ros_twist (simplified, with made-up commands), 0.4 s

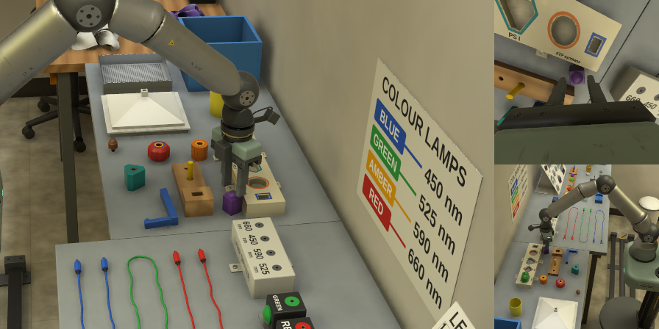R 617 31 65, 0 0 -100, 45 -89 0, 38. Base. Camera 257 -1393 1002, 22 83 -52, 97 -22 6

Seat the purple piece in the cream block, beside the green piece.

twist: {linear: {x: 0.000, y: 0.000, z: -0.027}, angular: {x: 0.00, y: 0.00, z: 0.00}}
gripper: {position: 0.038}
cmd_vel: {linear: {x: 0.000, y: 0.000}, angular: {z: 0.000}}
